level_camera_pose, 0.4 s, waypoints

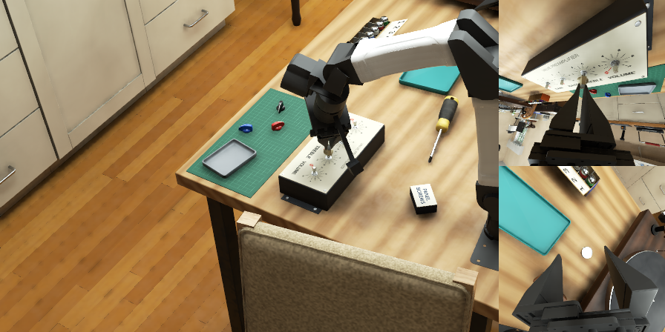R 424 1061 1716, -55 79 25, -24 -44 86, 75. L 51 1093 1250, -10 85 52, -98 0 -18, 8. Camera 1181, -7 67 74, 100 10 0
R606765679445579525476456586075 L513773563490585552402500482008

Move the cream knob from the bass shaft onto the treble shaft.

L513774563491585552402500482003
